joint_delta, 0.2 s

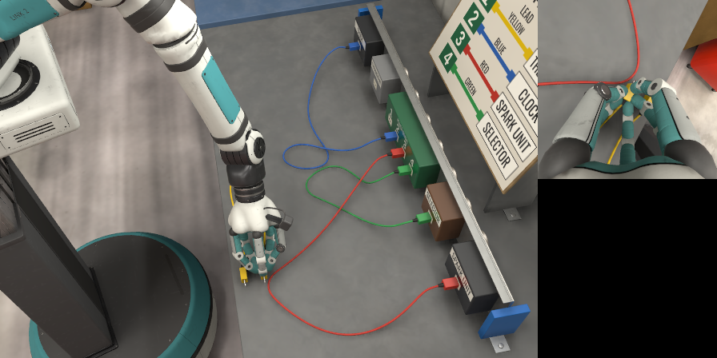R joints 39 54 109 95 -31 76, 385 -424 20, -16 -53 -83, -84 52 -17, 12, tips 0 -13 147, 19 -5 147, 7 11 146, -8 13 146, -15 -5 146. Torso joints 822. Base. Camera 231 -938 1016, 21 56 -80, 90 -43 -7

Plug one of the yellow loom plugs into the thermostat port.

R502496501508504489488t500507496i489502495m496494495r504492496l506503497 B500500500
